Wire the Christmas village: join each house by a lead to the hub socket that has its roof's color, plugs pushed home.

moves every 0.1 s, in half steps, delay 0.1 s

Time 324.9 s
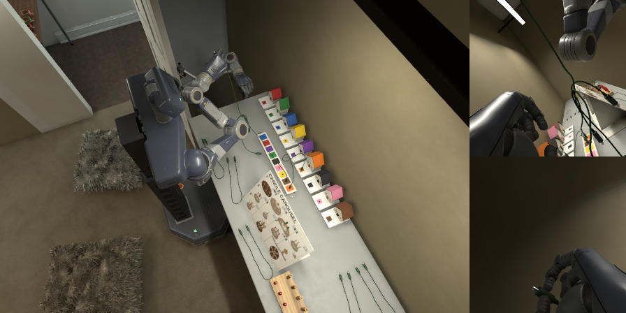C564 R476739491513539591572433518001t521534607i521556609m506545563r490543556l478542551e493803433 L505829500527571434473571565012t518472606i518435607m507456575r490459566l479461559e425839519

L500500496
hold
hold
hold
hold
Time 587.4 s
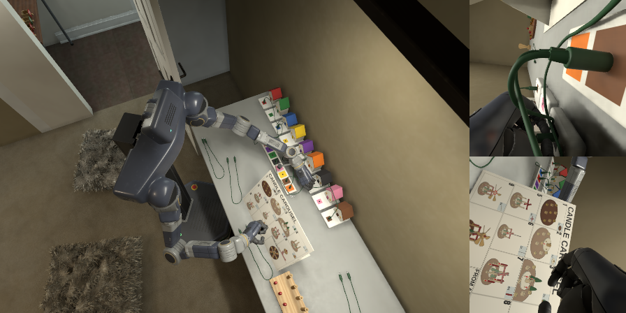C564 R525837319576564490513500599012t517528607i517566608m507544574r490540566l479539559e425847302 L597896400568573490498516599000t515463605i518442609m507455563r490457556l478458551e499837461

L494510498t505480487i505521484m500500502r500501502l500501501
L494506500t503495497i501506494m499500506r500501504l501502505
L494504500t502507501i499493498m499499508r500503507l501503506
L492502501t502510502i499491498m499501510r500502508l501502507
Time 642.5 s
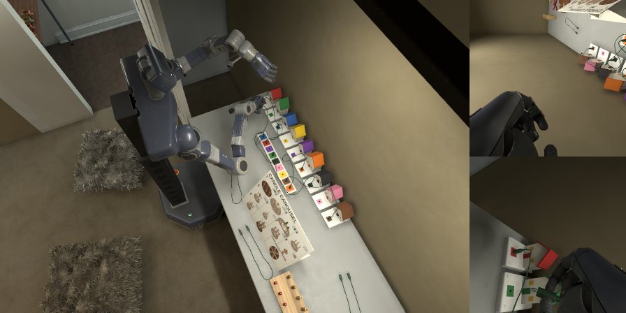C564 R533861510558581504511487598001t518534606i519556608m507545563r489543556l478541551e495836407 L538765484573564523470500596011t517472606i518435608m506457575r490460566l478461560e462781546

R566550551482500449500
R554562544483504455500
R532562528490504471500
R513552511495500486500e492498527
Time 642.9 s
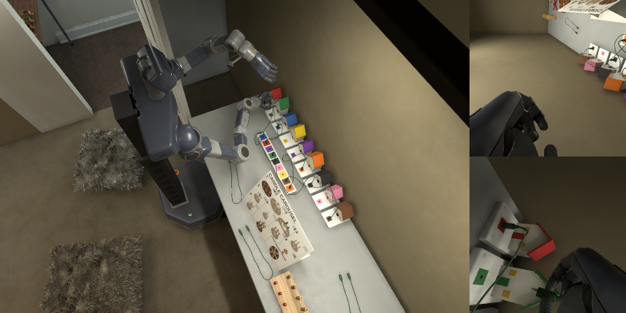C564 R548871520581558493510497599001t518534606i519556608m507545563r489543556l478541551e494834421 L538765484573564523470500596011t517472606i518435608m506457575r490460566l478461560e462781545

R504534498498500494500e499498510
Rt500505498i501496498
Rt500503499i501498499
Rm500500501r500499501l501500501
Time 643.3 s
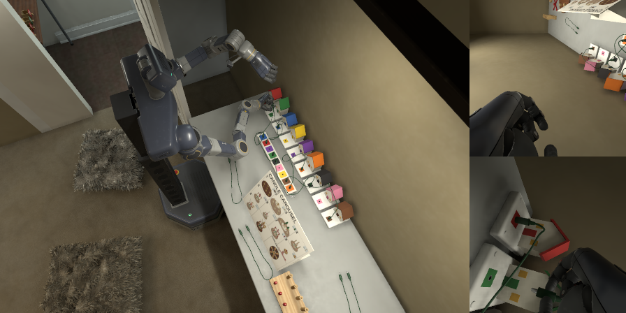C564 R549876521584554492510498599001t518534606i519556608m507545563r489543556l478541551e493834423 L538765484573564522471500596011t517472606i518435608m506457575r490460566l478461560e462781545

R498506498i500497498m500500502
R500524498r500499502l501500502
R502544498
R500556498
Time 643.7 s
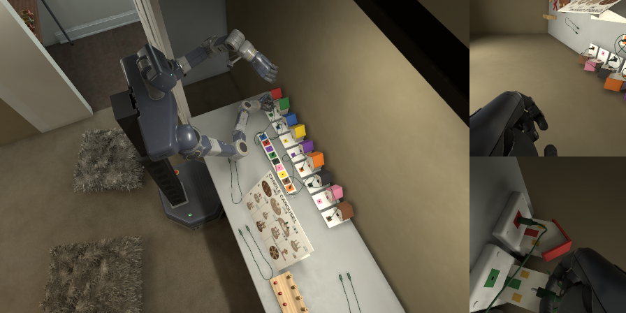C564 R549879521583555492510498599002t518534607i519557608m507545565r490542558l478541553e492835423 L538765484573564522471500596011t517472606i518435608m506457575r490460566l478461560e462781545

R500558496500498500500
R500548498
R500532498
R498516498
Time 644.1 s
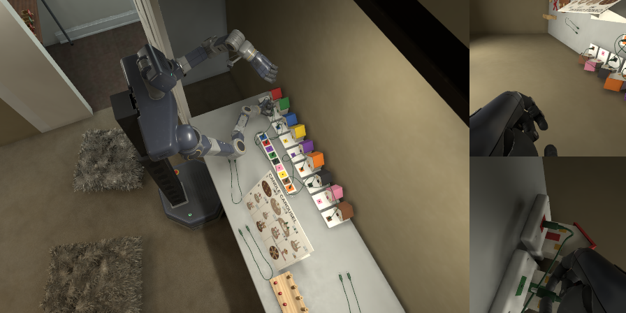C564 R549890520584555493510498600002t518534607i519557608m507545565r490542558l478541553e489837426 L538765484573564522471500596011t517472606i518435608m506457575r490460566l478461560e462781545

hold
hold
hold
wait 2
R500498500
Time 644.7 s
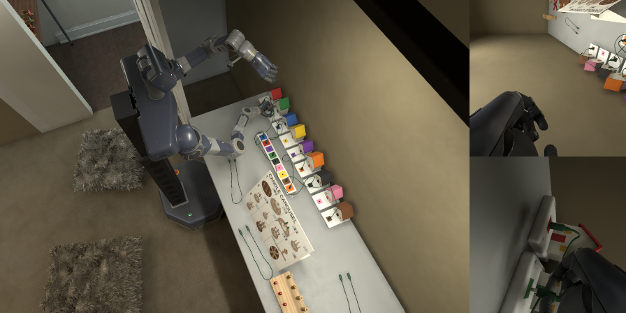C564 R549891520583555493510498600002t518534607i519557608m507545565r490542558l478541553e489837426 L538765484573564522471500596011t517472606i518435608m506457575r490460566l478461560e462781545

hold
hold
hold
R498506500
R498512498
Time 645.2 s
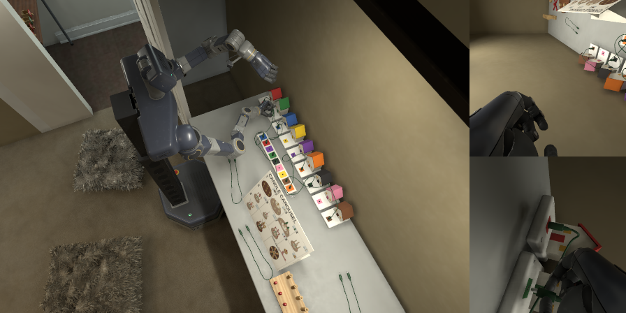C564 R550891520583555493510498600002t518534607i519557608m507545565r490542558l478541553e489837426 L538765484573564522471500596011t517472606i518435608m506457575r490460566l478461560e462781545

R498512498
R498508498
R498506498t501503498m500500501
R500506498t501504498i501496498
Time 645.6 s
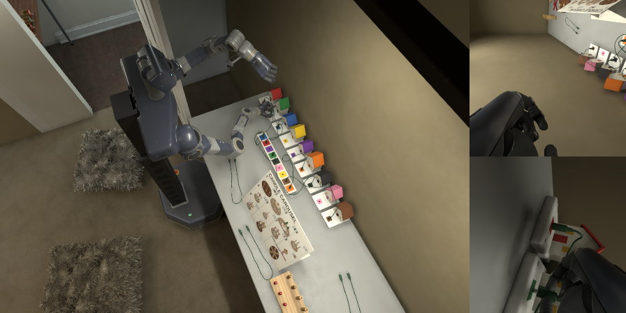C564 R549893520584555493510498600002t517534606i519557608m507545565r490542558l478541553e489837427 L538765484573564522471500596011t517472606i518435608m506457575r490460566l478461560e462781545

Rt501505498i501495498m500500499r500501499l500500499
Rt501505498m500500498r500501498l500500498
R500504498502502502500t501506497i501493497
R498504496505500512500
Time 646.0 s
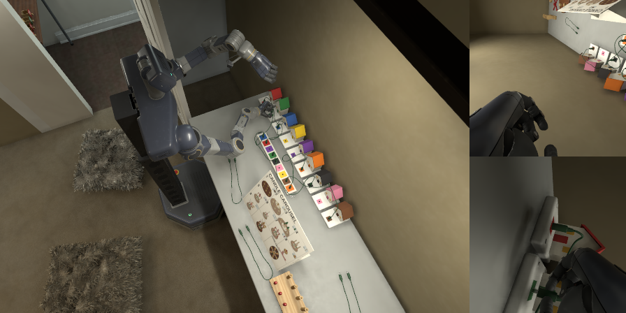C564 R550893520583555493510498599001t517534606i519556608m507545564r490543557l478541552e489837427 L538765484573564522471500596011t517472606i518435608m506457575r490460566l478461560e462781545

R496504494510500523500t501507497m500501499r500500499l500501499
R496504494512500527500
R496506494512498527500
R496506496510498521500
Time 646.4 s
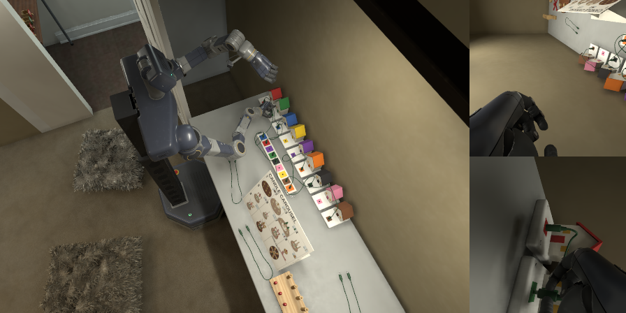C564 R549893520572569499510491599002t517535606i518556608m507545563r490543556l478542551e491837423 L538765484573564522471500596011t517472606i518435608m506457575r490460566l478461560e462781545

R496506496507500515500
hold
hold
Ri502492496
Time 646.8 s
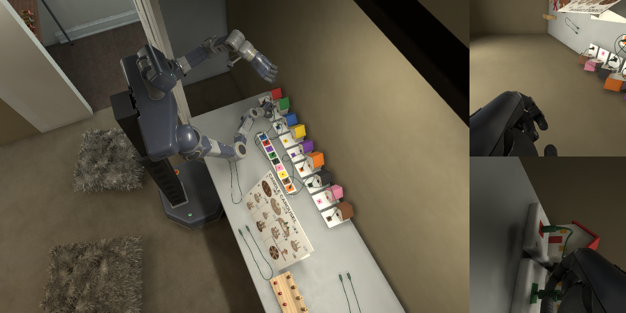C564 R548893520567574501511488599002t517535606i519557608m507546563r490543556l478542551e491837421 L538765484573564522471500596011t517472606i518435608m506457575r490460566l478461560e462781545

hold
Rt502510495i502489494m500499500l501499501
R496506498500498500500t503519489i503482487m500499502r500500501
Rt505527481i506475479m500499501
R496506498t505528480i507474478
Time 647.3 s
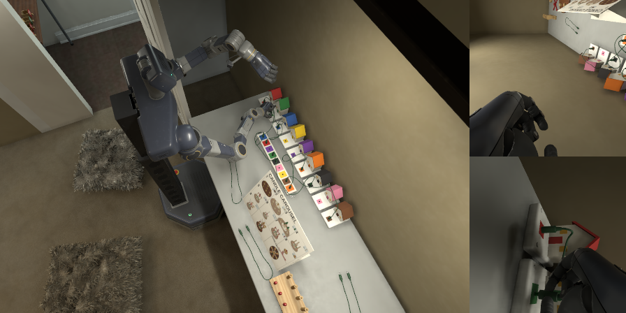C564 R548893520567574502510488599000t517535606i519557609m507544564r490543557l478541551e491837421 L538765484573564522471500596011t517472606i518435608m506457575r490460566l478461560e462781545

R496508498m500500499
R496512498i507473477r500500499
R496516498502500502500m500501499l500501499
R496520496504500502500
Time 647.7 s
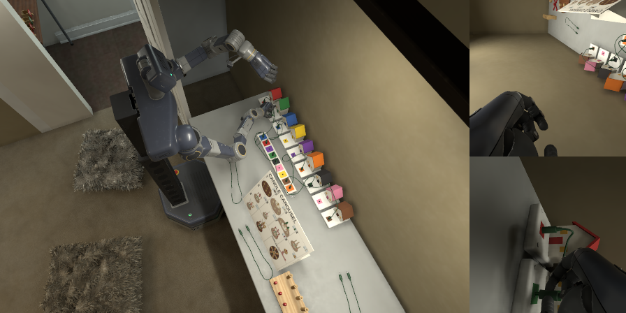C564 R548894520567574503510487599000t516536606i518557609m507545563r490543556l478541551e491837421 L538765484573564523471500596011t517472606i518435608m506457575r490460566l478461560e462781545

R496522496504500502500
R496524496504500500500
R494526496504500500500
R494528496
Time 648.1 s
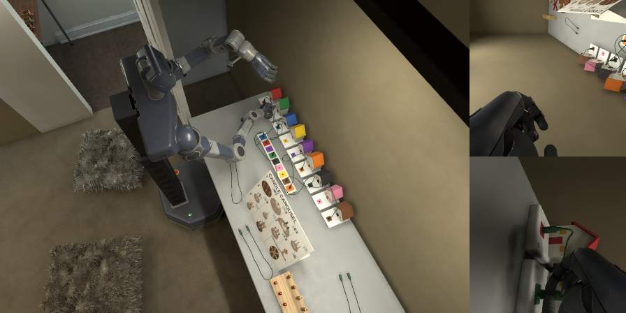C564 R548895520568573506509483598000t514537605i518558610m507545563r490543556l478542551e489839420 L537765483573564523471500596011t517472606i518435608m506457575r490460566l478461560e462781545

R496528498502500502500
hold
hold
hold
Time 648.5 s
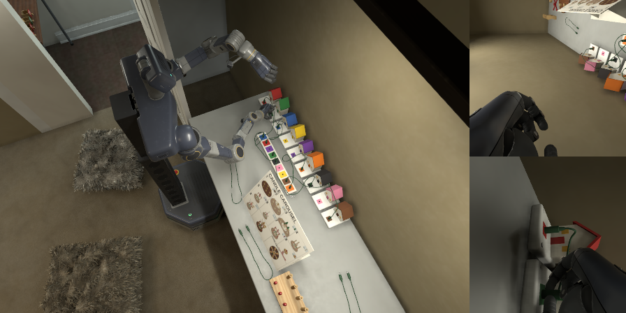C564 R548896520567574507509482598000t514537605i518558610m507545563r490543556l478542551e488840420 L538765484573564523471500596011t517472606i518435608m506457575r490460566l478461560e462781545

R496512496t507524484i507473478m500499501r500500501l500499501
R496508498t505512493i503485489m500499504r500498503l501498503
R496506498t504497500i501501496m500498508r500498505l501498506
R494504498t503491503i499508498m499500507r500498509
R492502497t503489503i498509498m499500506r500499508
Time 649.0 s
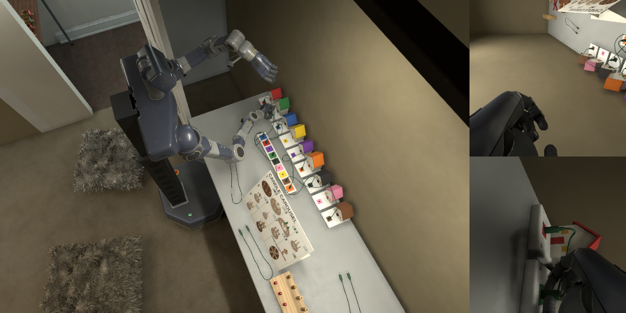C564 R548896520567574507509482598000t516536605i519559608m507543567r490541559l478540555e489840420 L538765484573564523471500596011t517472606i518435608m506457575r490460566l478461560e462781545

R492496497t501491502i498508500m499500507r500500507l500500502
R480482496t500497499i499503500m500500504r500500505l500500502e509496485
R465466495t500501499i500500501e510498477
R451454494r500500501e506504473
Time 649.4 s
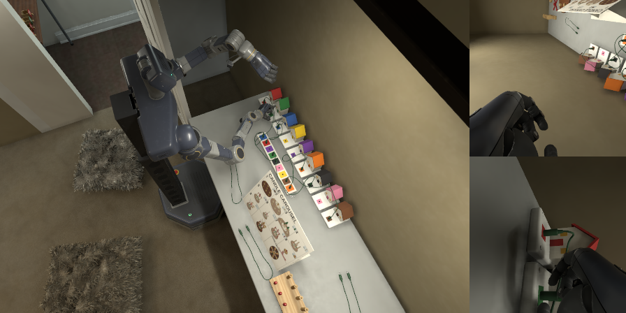C564 R544893519567574507509482598014t518527607i517567607m506544574r490540568l478540558e489840416 L538765484573564522471500596011t517472606i518435608m506457575r490460566l478461560e462781546

R441448492i500499500r500500498l501500501e500506476
R443450492e498506480
R451460494e497504488
R465474495l500499501e500502494
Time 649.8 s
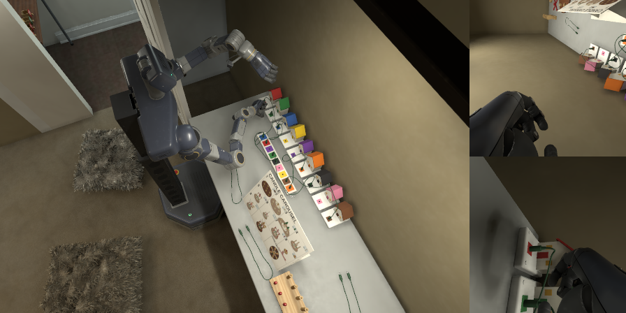C564 R533882518567574507509482598012t518528607i517566608m506544574r490540567l479540559e488842411 L538765484573564522471500596011t517472606i518435608m506457575r490460566l478461560e462781545

R480486496
R490494499
hold
hold
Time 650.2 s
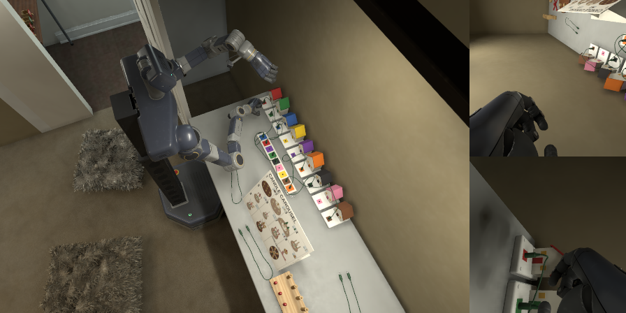C564 R529879518567574507509483598012t518528607i517566608m506544574r490540566l479539560e488842411 L538765484573564522471500596011t517472606i518435608m506457575r490460566l478461560e462781545

hold
R502478478502502504500i500499500 L502504500484510501500
R507450455507502510500 L506510502468520500500
R511428437509502515500 L510520505452524500500
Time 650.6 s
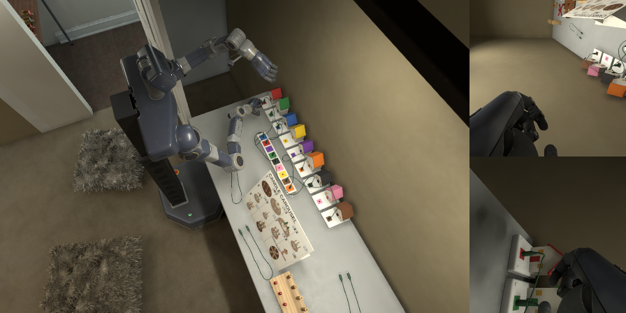C564 R529873513565576508511481598012t518528607i517566608m506544574r490540566l479539560e488843406 L539766484574566509478511597011t517472606i518435608m506457575r490460566l478461560e461787546

R512416423510504519500e517486433 L509528509442526496500
R512412415512506521500e517482429 L503538514435522493500
R511412411512508521500 L495550518433516491500
R513416405512508521500 L484564525437504489500
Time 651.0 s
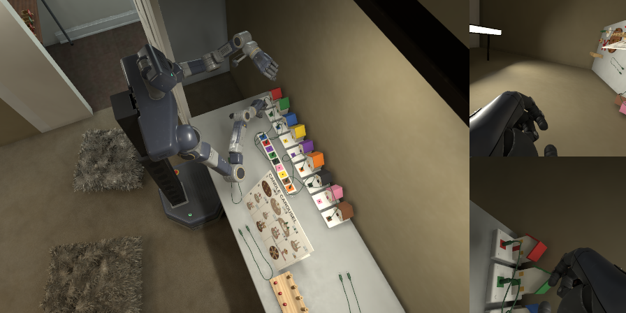C564 R531855496553584513518474595012t518528607i517566608m506544574r490540566l479539560e489841390 L540773485575558467494556583011t517472606i518435608m506457575r490460566l478461560e455815543

R512420401512510523500 L470578532445492488500
R510426399510512523500 L457590537457482491500
R510430397510512523500e499474436 L447596542470474498500e390608446
R510436393510512523500e493474434 L439594545483468507500
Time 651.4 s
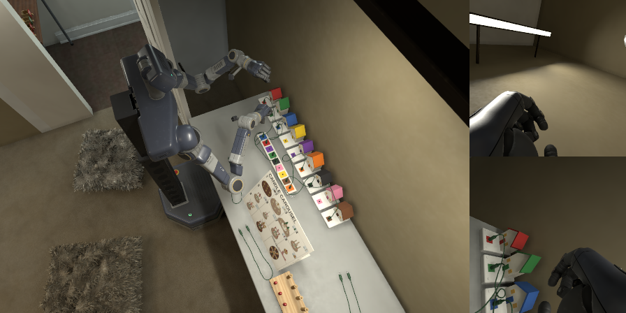C564 R533838474540590517530469590012t518528607i517566608m506544574r490540566l479539560e487838376 L532791493583540460490580559011t517472606i518435608m506457575r490460566l478461560e433844532

R510442389510514523500e485478439 L435592545493466515500
R509450385510516523500e480482443 L435588543500466522500
R509456383510516525500e476482446 L437586543504468528500
R509462381508518525500e474482448 L437582545508468531500
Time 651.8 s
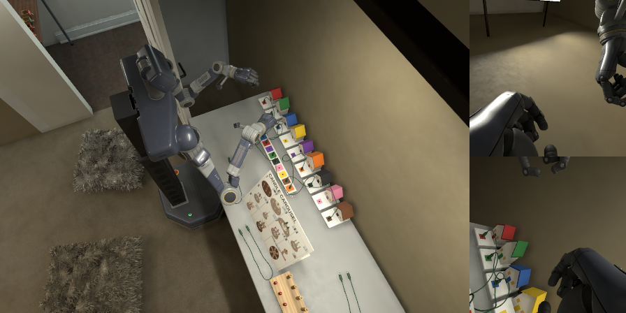C564 R534827450526594521545469584012t518528607i517566608m506544574r490540566l479539560e481835363 L518810504584551481464578551011t517472606i518435608m506457575r490460566l478461560e412856517

R509468379508518523500e470484452 L437580545511468535500
R506478375508518525500e467486456 L437578545511468537500
R506484373508518525500e465486459 L439576545511468541500
R504492373508518525500e465486463 L439574545511468543500
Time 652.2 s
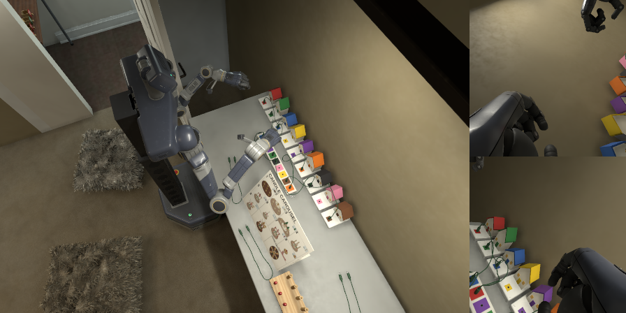C564 R535821423512596525561473575012t518528607i517566608m506544574r490540566l479539560e472833354 L505827515568573505433560544011t517472606i518435608m506457575r490460566l478461560e402859504

R504500375506520526500e467486466 L441572545511470545500
R503506375506518524500e470484470 L441572545512470547500
R501512376506518524500e472484472 L443572546512470547500
R499520378506516524500e476482474 L445568544512472547500
